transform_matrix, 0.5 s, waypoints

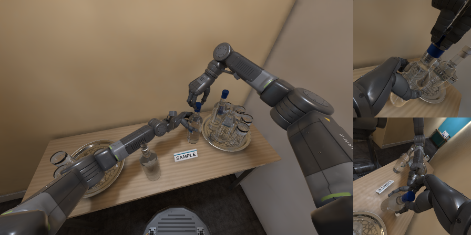R 531 -99 290, 0 0 -100, -47 89 0, 27, tips 15 25 125, 24 67 126, 6 66 126, -10 40 66, -21 39 59. L 531 -103 151, -9 -87 -48, -99 11 -1, 65, tips 15 -6 124, 22 -86 125, 6 -87 126, -11 -87 121, -27 -83 109. Base. Head 0 47. Camera 76 -1 699, 67 0 -74, 0 -100 0
right matrix: -0.885 -0.465 0.000 0.531 -0.465 0.885 0.001 -0.099 0.000 0.001 -1.000 0.290; gripper: 0.027; thumb: 0.015 0.025 0.125; index: 0.024 0.067 0.126; middle: 0.006 0.066 0.126; ring: -0.010 0.040 0.066; little: -0.021 0.039 0.059
left matrix: -0.059 -0.994 -0.087 0.531 -0.474 0.105 -0.874 -0.103 0.879 -0.011 -0.477 0.151; gripper: 0.065; thumb: 0.015 -0.006 0.124; index: 0.022 -0.086 0.125; middle: 0.006 -0.087 0.126; ring: -0.011 -0.087 0.121; little: -0.027 -0.083 0.109
base: 0.000 0.000 0.000
head: -0.001 0.821

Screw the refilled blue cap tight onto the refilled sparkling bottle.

right matrix: -0.883 -0.469 -0.001 0.531 -0.469 0.883 0.001 -0.099 0.001 0.002 -1.000 0.290; gripper: 0.009; thumb: 0.019 0.061 0.111; index: 0.021 0.047 0.119; middle: 0.005 0.050 0.118; ring: -0.010 0.040 0.060; little: -0.020 0.040 0.055
left matrix: -0.054 -0.994 -0.092 0.529 -0.482 0.107 -0.870 -0.101 0.875 -0.003 -0.485 0.142; gripper: 0.050; thumb: 0.011 -0.054 0.112; index: 0.020 -0.059 0.121; middle: 0.006 -0.072 0.124; ring: -0.011 -0.078 0.121; little: -0.027 -0.084 0.109
head: 0.000 0.820
